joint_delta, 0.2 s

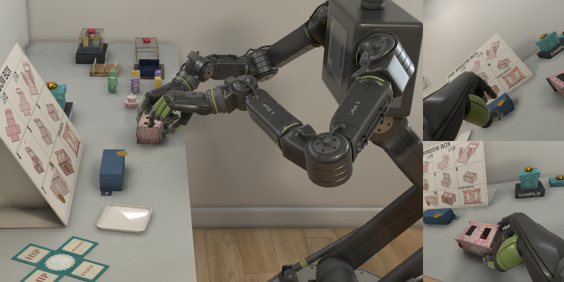R joints 41 33 -49 100 42 -43 72, 561 -28 846, 9 76 -65, 100 -8 4, 32, tips 15 20 124, 15 89 125, 6 45 63, -10 43 56, -22 42 51. L joints 52 51 -60 123 4 -67 69, 554 175 923, 58 -3 -82, -81 5 -58, 13, tips 15 -27 125, 15 -67 126, 6 -44 74, -10 -40 66, -21 -39 60. Torso joints 342. Base. Camera 570 1713 1576, -8 -91 -41, -100 8 4

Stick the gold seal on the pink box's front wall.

R500499500498502500500485t501510499i501489500m500499500r500500500l500500501 L476509509465457539523499t500500500i500500500m500500500r500500500l500500499 B500500500
